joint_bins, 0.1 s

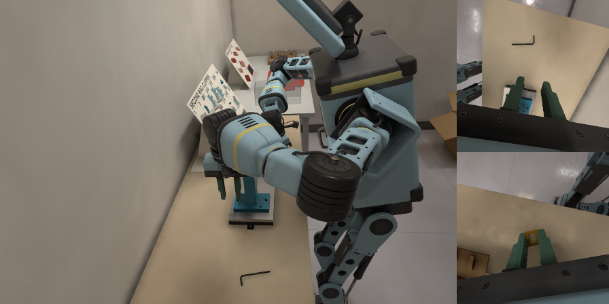R joints 88 53 -114 131 -103 81 56, 218 -250 43, -31 -14 -94, -43 90 0, 18. L joints 133 70 -112 122 -77 92 -40, 366 342 291, 0 0 -100, 100 0 0, 30. Torso joints 499. Base. Camera 207 1034 851, 18 -84 -52, -98 -15 -11

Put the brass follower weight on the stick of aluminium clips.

137 130 130 134 137 132 129 1 128 128 128 128 128 128 128 69 128 128 128 128
